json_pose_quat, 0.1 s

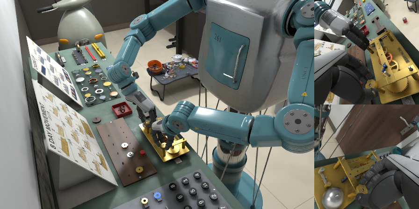R 414 -68 83, 0 -1 -100, -42 91 0, 17, tips 15 30 124, 24 62 125, 6 63 125. L 414 75 82, 0 1 -100, -27 96 1, 17, tips 16 -31 124, 23 -63 125, 6 -62 125. Base. Camera 692 640 717, -34 -73 -59, -89 45 -4
{"right": {"position": [0.414, -0.068, 0.083], "rotation": [0.000, 0.216, -0.976, 0.003], "gripper": 0.017, "thumb": [0.015, 0.030, 0.124], "index": [0.024, 0.062, 0.125], "middle": [0.006, 0.063, 0.125]}, "left": {"position": [0.414, 0.075, 0.082], "rotation": [0.001, 0.139, -0.990, -0.004], "gripper": 0.017, "thumb": [0.016, -0.031, 0.124], "index": [0.023, -0.063, 0.125], "middle": [0.006, -0.062, 0.125]}, "base": [0.000, 0.000, 0.000]}

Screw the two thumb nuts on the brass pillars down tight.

{"right": {"position": [0.415, -0.069, 0.082], "rotation": [0.001, 0.021, -1.000, 0.002], "gripper": 0.002, "thumb": [0.016, 0.036, 0.123], "index": [0.024, 0.059, 0.124], "middle": [0.006, 0.060, 0.124]}, "left": {"position": [0.414, 0.075, 0.083], "rotation": [0.000, -0.057, -0.998, -0.004], "gripper": 0.002, "thumb": [0.016, -0.041, 0.121], "index": [0.023, -0.060, 0.124], "middle": [0.006, -0.056, 0.123]}}
